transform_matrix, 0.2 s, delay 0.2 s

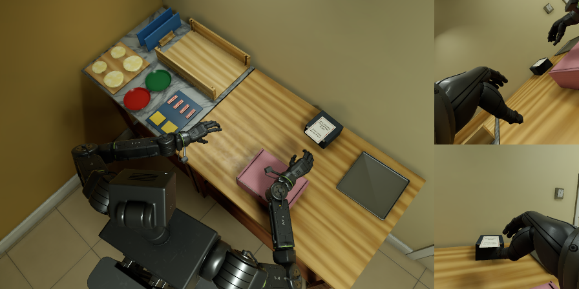R 601 -197 154, 80 25 -55, 56 -62 54, 29, tips 12 18 104, 17 60 105, 4 60 105, -10 62 102, -23 63 92. L 505 147 161, 53 -33 -78, -68 39 -62, 73, tips 12 3 105, 18 -82 105, 3 -82 105, -10 -82 102, -22 -79 90. Base. Camera 11 -268 1382, 34 28 -90, 51 -86 -7
right matrix: 0.205 0.563 0.801 0.601 0.743 -0.622 0.248 -0.197 0.637 0.544 -0.546 0.154; gripper: 0.029; thumb: 0.012 0.018 0.104; index: 0.017 0.060 0.105; middle: 0.004 0.060 0.105; ring: -0.010 0.062 0.102; little: -0.023 0.063 0.092
left matrix: -0.512 -0.676 0.529 0.505 -0.859 0.392 -0.330 0.147 0.015 -0.624 -0.782 0.161; gripper: 0.073; thumb: 0.012 0.003 0.105; index: 0.018 -0.082 0.105; middle: 0.003 -0.082 0.105; ring: -0.010 -0.082 0.102; little: -0.022 -0.079 0.090
base: 0.000 0.000 0.000

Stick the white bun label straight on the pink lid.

right matrix: 0.276 0.633 0.723 0.661 0.899 -0.437 0.039 -0.198 0.341 0.639 -0.689 0.144; thumb: 0.013 0.019 0.104; little: -0.023 0.064 0.091
left gripper: 0.072; thumb: 0.012 0.004 0.105; index: 0.018 -0.082 0.106; middle: 0.003 -0.083 0.105; little: -0.023 -0.082 0.089
